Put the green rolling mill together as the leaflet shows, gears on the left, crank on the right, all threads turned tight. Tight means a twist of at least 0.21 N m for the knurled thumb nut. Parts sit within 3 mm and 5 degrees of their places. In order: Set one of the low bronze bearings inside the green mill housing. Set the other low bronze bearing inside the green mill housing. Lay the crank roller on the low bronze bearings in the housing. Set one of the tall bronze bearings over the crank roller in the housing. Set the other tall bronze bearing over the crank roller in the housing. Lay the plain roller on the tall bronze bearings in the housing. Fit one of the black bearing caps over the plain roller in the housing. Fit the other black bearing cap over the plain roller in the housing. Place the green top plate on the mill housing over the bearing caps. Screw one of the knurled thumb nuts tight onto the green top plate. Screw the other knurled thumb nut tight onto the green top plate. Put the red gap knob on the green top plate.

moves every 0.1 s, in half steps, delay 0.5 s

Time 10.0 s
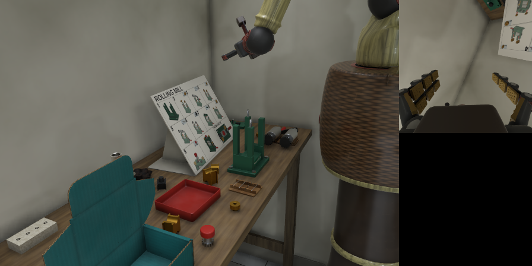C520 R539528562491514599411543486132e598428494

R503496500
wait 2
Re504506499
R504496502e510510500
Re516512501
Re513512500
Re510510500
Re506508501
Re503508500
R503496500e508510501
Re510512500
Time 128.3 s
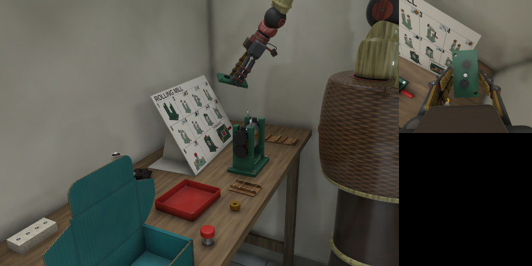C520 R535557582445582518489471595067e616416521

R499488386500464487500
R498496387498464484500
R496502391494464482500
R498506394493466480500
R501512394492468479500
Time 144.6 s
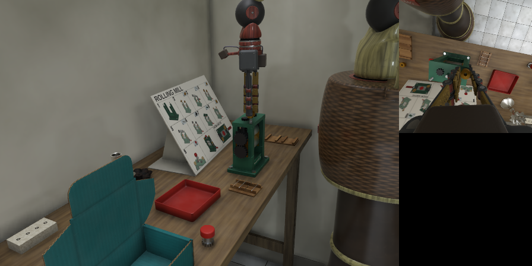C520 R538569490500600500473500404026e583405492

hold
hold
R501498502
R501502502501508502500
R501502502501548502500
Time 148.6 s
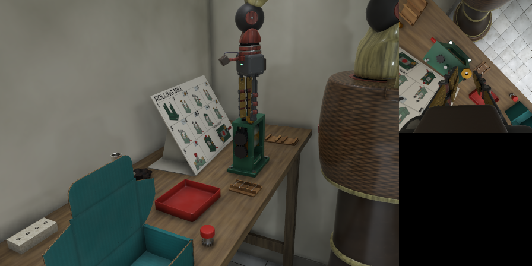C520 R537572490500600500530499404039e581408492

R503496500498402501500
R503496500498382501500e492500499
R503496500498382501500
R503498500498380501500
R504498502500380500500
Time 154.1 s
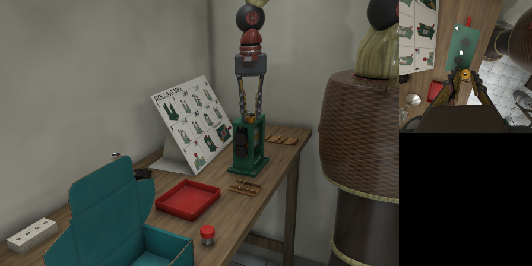C520 R538572489501600499592499462026e583409492

R501494504501524502500
hold
hold
hold
hold
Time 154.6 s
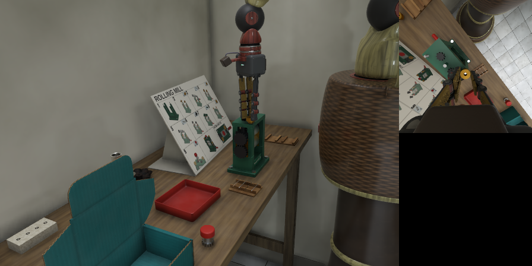C520 R538572489500600499534499406026e583409493

hold
hold
hold
R503496500500450500500
R503496500500402500500
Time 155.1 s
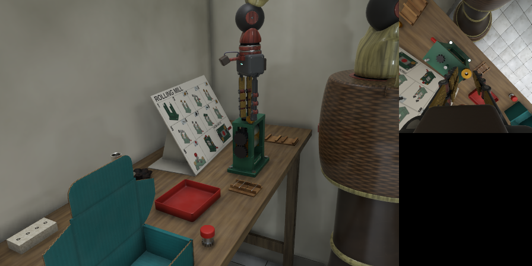C520 R537572490500600499530499405039e583409492

R503498500498382501500
R503498500498382501500
R501496502498380501500
R503496500498380501500
R504498502498380501500
R504498502500382500500
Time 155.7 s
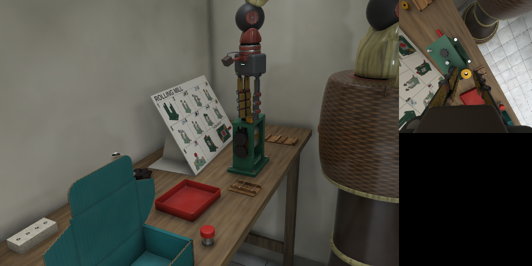C520 R537572490500600500569500428039e583409492

R501496502501382502500
R503496500498380501500
R504496499498380501500
R504498502500380500500
R503498500500380500500
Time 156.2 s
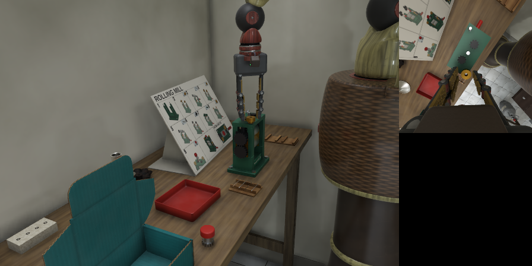C520 R537572490500600499596500529039e584409492

R503496500498382501500
R503496500498382501500e493500500
R503496500498380501500
R501498502500380500500
R501498502501380502500
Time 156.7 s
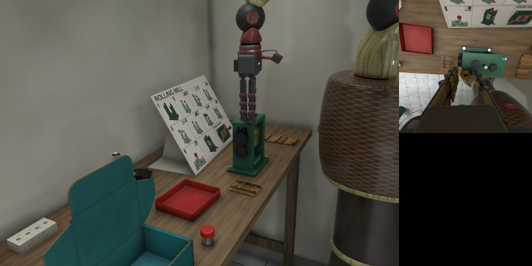C520 R537572490500600500517500599039e584409492

R503496500498380501500
R504496499498382501500
R504496502498382501500
R503496500498380501500
R503496500500380500500
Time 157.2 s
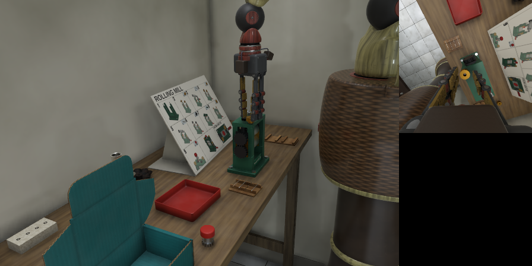C520 R537572490500600500420500560039e584409492

R503498500501382502476
R503498500498382501500
R503496500498388501500
R504496502498428501500
R504498502500482500500
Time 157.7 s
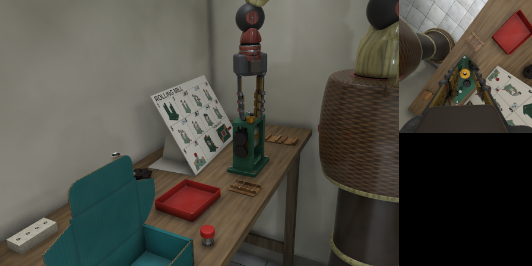C520 R537572490500600499410500456039e584409492

R504498502500544500500
R503498500500592500500
R502496503502614499500
R503496500502618499500
R503498500502616499500
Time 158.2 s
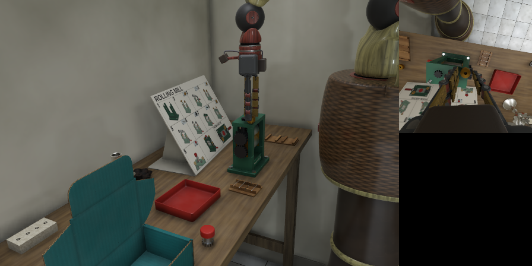C520 R537572490500600499474499403032e585409492

R502498499500616500500
R500498500502618499500
R500498500502618499500
R499498498500616500500
R497498500500616500500
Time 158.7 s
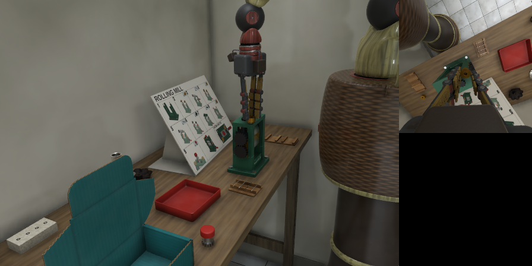C520 R538572490500600499410500457026e585409492

R497498500500618500500
R497498500500618500500
R496498501501618502500
R496498501501616502500
R496498501501616502500
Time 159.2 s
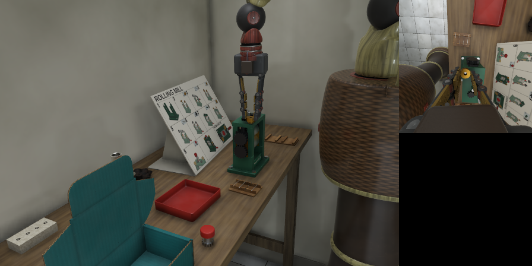C520 R538572490500600500419500559026e585410492

R495498504501618502500
R495498504501618502500
R495498504502618503500
R496498505504616502500
R496498505503616500500
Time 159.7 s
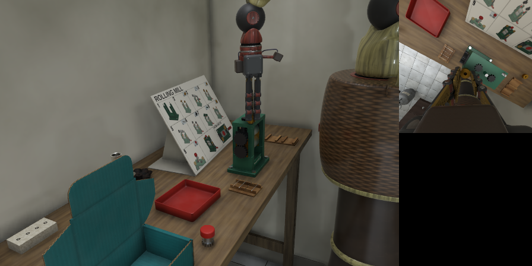C520 R538572489501600499514500599026e585410492

R496498505503618500500
R498496507503618500500
R499496506503616500500
R499496506503616500500
R499496506503618500500
